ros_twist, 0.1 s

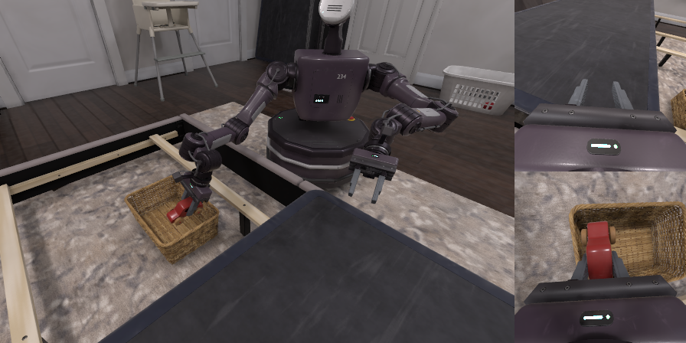R 560 -546 201, 11 -44 -89, -72 -65 24, 38. L 713 -27 408, 80 -41 -44, -45 -89 0, 45. Camera 1211 -286 829, -81 -2 -58, -2 100 1

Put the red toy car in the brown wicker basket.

right_twist: {linear: {x: -0.164, y: -0.162, z: -0.008}, angular: {x: 0.14, y: -0.21, z: 0.05}}
right_gripper: {position: 0.028}
left_twist: {linear: {x: 0.000, y: 0.001, z: 0.000}, angular: {x: 0.00, y: 0.00, z: 0.00}}
left_gripper: {position: 0.045}
